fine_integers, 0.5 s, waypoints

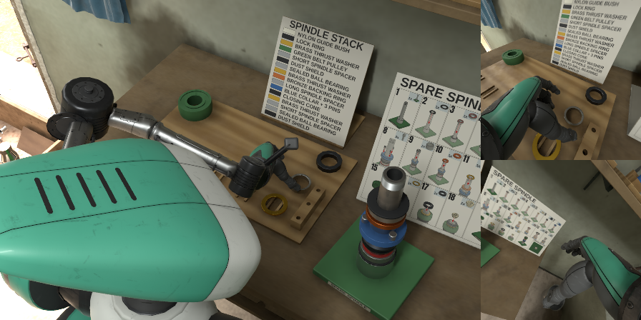R 466 -407 405, 2 0 -100, 100 3 2, 96, tips 15 -12 123, 21 106 124, 4 106 125, -13 107 122, -28 104 102. L 552 131 73, 49 -32 -81, -56 -83 -1, 56, tips 15 2 125, 15 -95 125, 6 -44 74, -10 -41 66, -22 -39 60. Base. Camera -149 -341 1050, 51 44 -74, 61 -79 -5
46643,-40652,40464,21752,22458,222,9600,1495,-1202,12307,2112,10564,12424,395,10633,12532,-1255,10668,12163,-2814,10436,10223,55228,13131,7313,27149,-8431,8772,5643,1541,198,12461,1463,-9539,12546,645,-4352,7442,-987,-4063,6560,-2161,-3871,5953,0,0,0

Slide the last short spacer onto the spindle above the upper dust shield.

46630,-40647,40472,21751,22458,223,9600,1492,-1200,12307,2112,10562,12425,393,10631,12533,-1256,10666,12164,-2814,10434,10224,57439,11701,2582,27149,-8429,8776,4406,1479,-553,12471,1466,-8507,12549,545,-4352,7442,-990,-4091,6536,-2138,-3874,5960,0,-13,-2
